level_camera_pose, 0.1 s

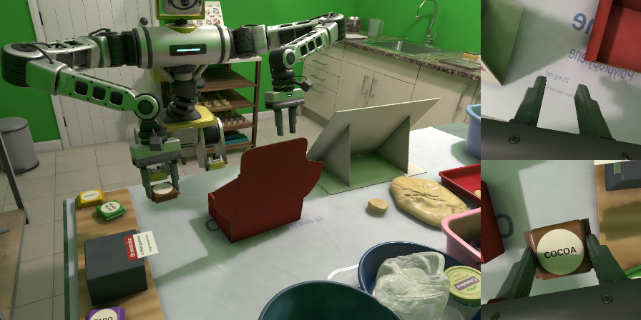R -177 480 707, 13 96 -24, -86 0 -51, 57. L 154 414 948, 13 97 -22, -87 1 -49, 35. Base. Camera 606, 2 48 88, 100 -3 0
R456620427513596476414500449057 L539604487513597478413501451035 B500500500

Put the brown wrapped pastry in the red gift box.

R470620430514596476413500450053 L539604487513597478413500451035
